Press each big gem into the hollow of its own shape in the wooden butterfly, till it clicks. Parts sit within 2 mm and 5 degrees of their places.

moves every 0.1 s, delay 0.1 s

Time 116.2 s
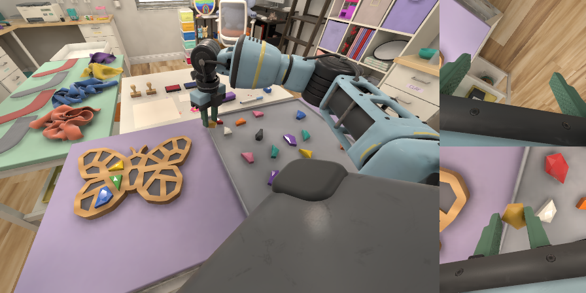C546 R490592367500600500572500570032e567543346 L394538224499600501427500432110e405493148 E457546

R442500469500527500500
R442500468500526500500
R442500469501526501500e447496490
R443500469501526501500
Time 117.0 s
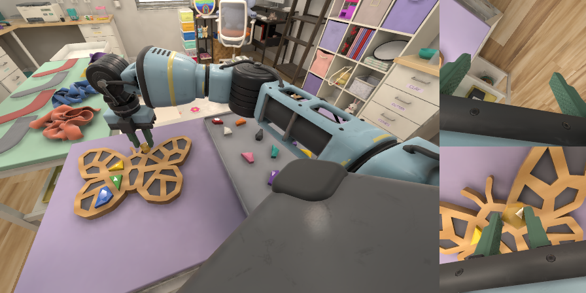C546 R441593340501600500600499500032e520542336 L394538224499600501427500432110e405493148 E457546

R481510490500509500500
R491508496
R497506499
hold
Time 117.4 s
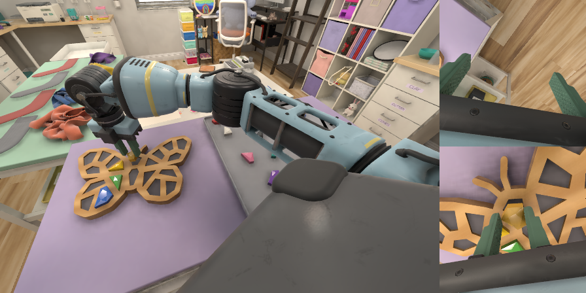C546 R433597336501600500599499489032e510544330 L394538224500600501427500432110e405493148 E457546

R500501500
hold
hold
R501504500499501501500
R501507500498501501500
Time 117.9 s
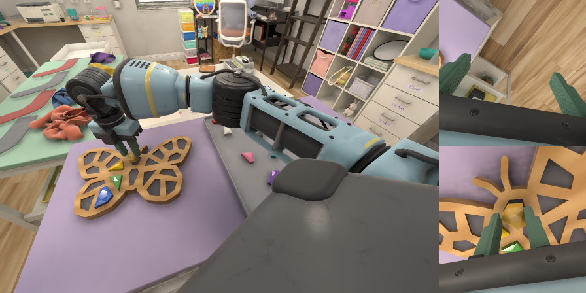C546 R433598336500600500599500489032e510545330 L394538224500600501427500432110e405493148 E457546

R500508499
R499506498499500500500
R501504499
R503502501
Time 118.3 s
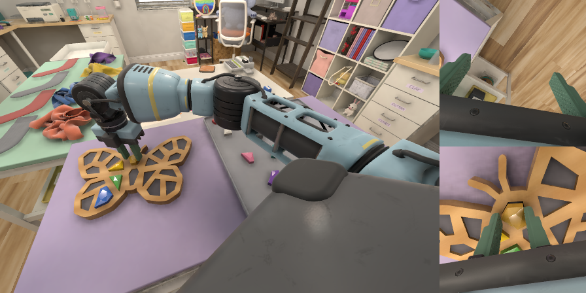C546 R433601335500600497599500488032e511546331 L394538224500600501427500432110e405493148 E457546

R502502502
R500502503
R498502502
R498502501
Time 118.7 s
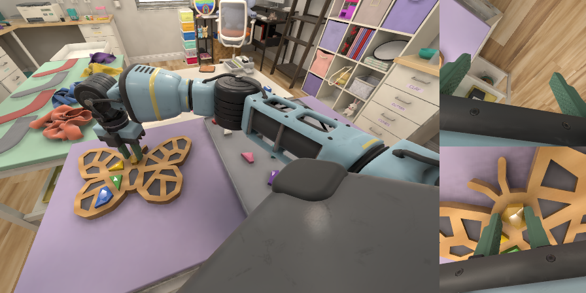C546 R434601336500600497599500488032e511547331 L394538224500600501427500432110e405493148 E457546

R498503499
R500502498
R501503499
R501505500
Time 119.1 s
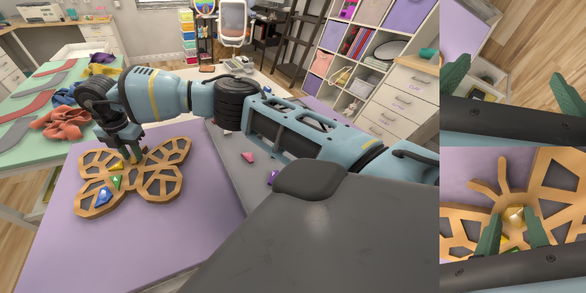C546 R433602336500600498599500488032e511547331 L394538224500600501427500432110e405493148 E457546

R501507500
R500510500
R500512500
R500513500
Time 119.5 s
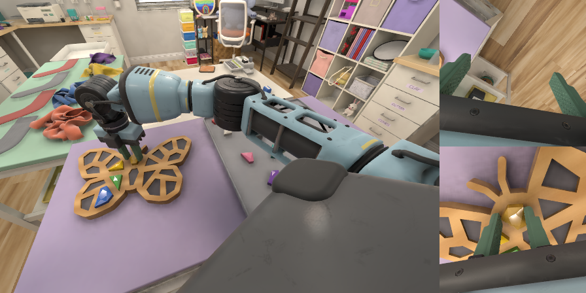C546 R433602336499600498599501488032e510547331 L394538224499600501427500432110e405493148 E457546

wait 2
R500508500
R500504500
R500501500
R500499500
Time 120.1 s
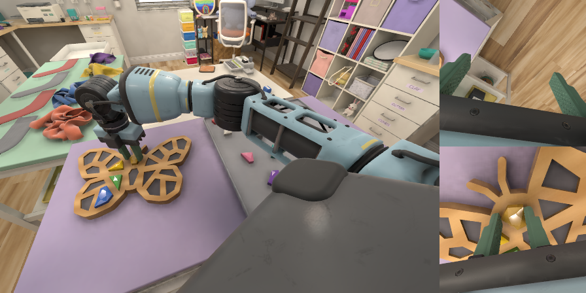C546 R433602336499600498599501488032e511547331 L394538224500600501427500432110e405493148 E457546

hold
hold
R500498500500500500510
R500498500500500500505
hold
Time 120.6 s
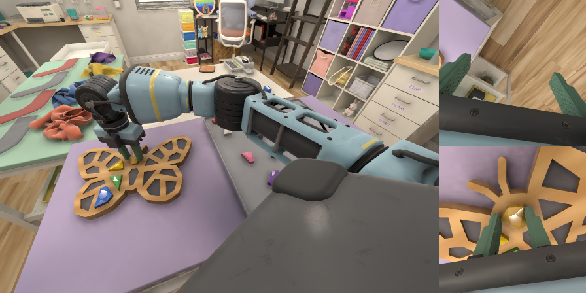C546 R434602336499600498599501488040e511547331 L394538224500600501427500432110e405493148 E457546

hold
R500498500
R500494500
R500489500
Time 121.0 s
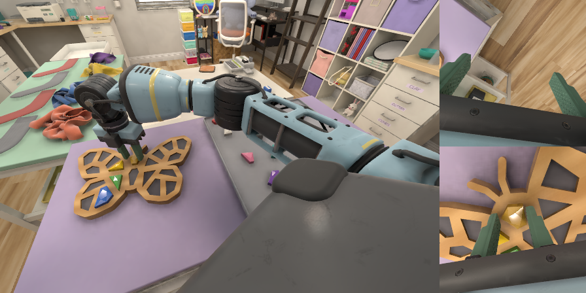C546 R434601336499600498599501488037e511547331 L394538224500600501427500432110e405493148 E457546

R501484500
R505484501500498500500
R512487504500494500500
R524492510500488500514
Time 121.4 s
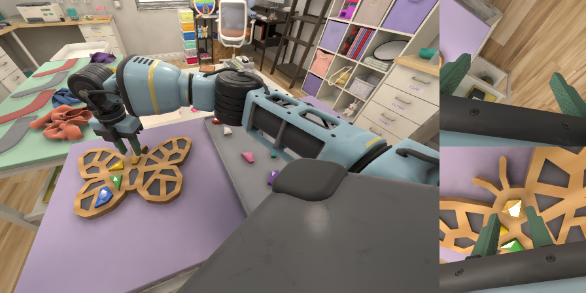C546 R434595336499600498599501489037e512544332 L394538224500600501427500432110e405493148 E457546

R537497515500481500500
R549500520500475500500
R556501523500471500500
R559500524500470500500
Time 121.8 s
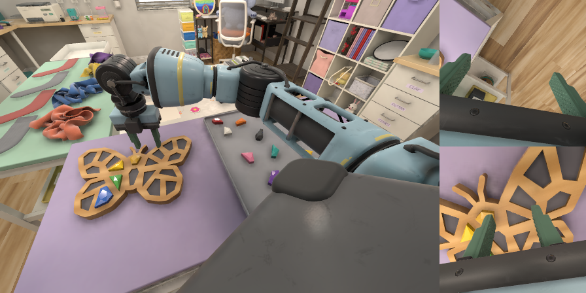C546 R449593342499600498599501516051e527544340 L394538224500600501427500432110e405493148 E457546

R559500524500469500500
R559500524500469500500
R559501523500469500500e556496504
R559501523500469500500
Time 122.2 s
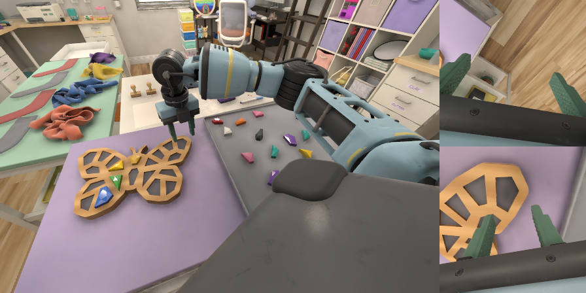C546 R475593353499600498581501559051e552544346 L394538224500600501427500432110e405493148 E457546

R559500524500469500500
R559501524500469500500
R559500524500469500500
R559500524500469500500
